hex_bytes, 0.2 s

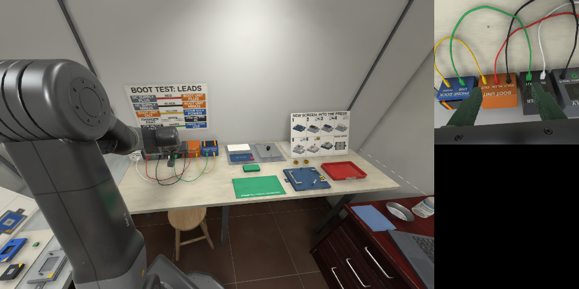R -196 495 579, -5 85 52, -100 0 -10, 68. Base. Camera 666, 0 60 80, 100 0 0

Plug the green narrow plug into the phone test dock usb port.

8959426FF8007C07F94EC800800800
